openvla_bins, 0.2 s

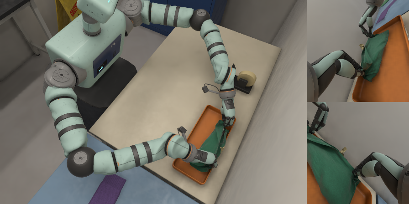R 216 227 834, 37 48 80, 87 11 -47, 0, tips 9 40 104, 15 39 104, 1 42 107. L 297 91 912, 6 72 69, -20 -67 72, 0, tips 12 -32 105, 14 -42 105, 4 -38 105. Base. Camera 883, -1 -52 -85

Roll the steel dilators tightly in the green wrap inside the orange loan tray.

129 129 128 128 128 128 0 128 128 128 128 128 128 128 128 128 129 129 128 128 127 126 0 128 128 128 128 128 128 128 128 128 128 128 128
